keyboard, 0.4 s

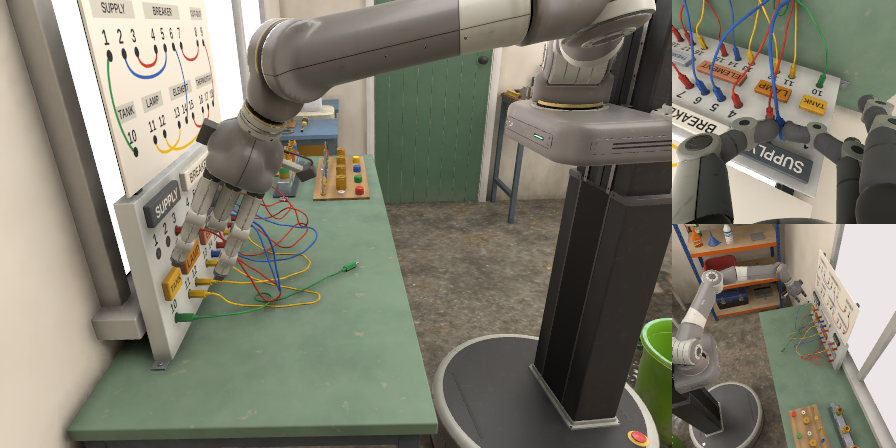R -197 259 623, -53 80 29, 1 34 -94, 3, tips 0 -18 160, 30 95 177, 0 8 157, -30 94 177. Camera 479, -2 41 91, 100 4 0

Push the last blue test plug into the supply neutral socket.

> a25 f35 x3 thumb 0 1 0 index 0 0 -1 middle 0 -1 1
